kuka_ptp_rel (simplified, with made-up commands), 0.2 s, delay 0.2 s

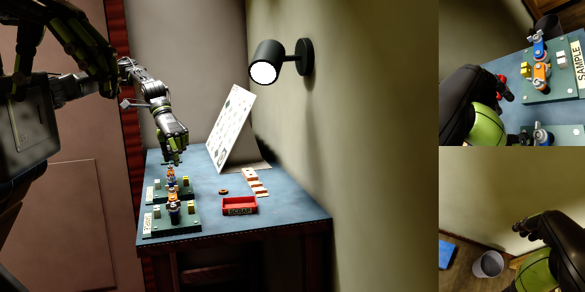R joints 131 73 -88 81 -90 97 -173, 441 -486 417, -1 0 -100, 100 0 -1, 96, tips 15 -12 123, 21 106 124, 4 106 125, -13 107 122, -28 104 102. L joints 103 59 -109 122 84 -42 13, 422 139 132, 1 -3 -100, -60 80 -3, 30, tips 15 -15 124, 15 -78 126, 7 -43 74, -10 -40 66, -22 -39 59. Torso joints 434. Base. Camera 663 -946 459, -8 96 -26, 99 7 -8

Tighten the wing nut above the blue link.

R: PTP_REL {A1 0.07, A2 0.07, A3 0.04, A4 0.14, A5 0.00, A6 0.08, A7 0.06}
L: PTP_REL {A1 1.08, A2 -6.28, A3 2.27, A4 -4.47, A5 1.97, A6 -2.21, A7 1.73}
L: GRIP(39.6)
